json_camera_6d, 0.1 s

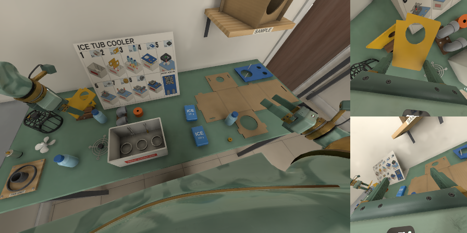R 341 -57 412, -54 -68 50, 79 -22 57, 110. L -416 -38 472, 4 26 96, 84 51 -18, 81. Base. Camera 517, 0 -52 -85
{"right": {"position": [0.341, -0.057, 0.412], "rotation": [0.278, -0.701, -0.657, 0.793, -0.219, 0.569], "gripper": 0.110}, "left": {"position": [-0.416, -0.038, 0.472], "rotation": [0.534, -0.821, 0.201, 0.844, 0.505, -0.178], "gripper": 0.081}, "base": [0.000, 0.000, 0.000]}

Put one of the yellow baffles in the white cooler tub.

{"right": {"position": [0.341, -0.057, 0.412], "rotation": [0.277, -0.701, -0.657, 0.793, -0.219, 0.568], "gripper": 0.110}, "left": {"position": [-0.366, -0.041, 0.476], "rotation": [0.364, -0.928, 0.082, 0.912, 0.337, -0.235], "gripper": 0.073}, "base": [0.000, 0.000, 0.000]}
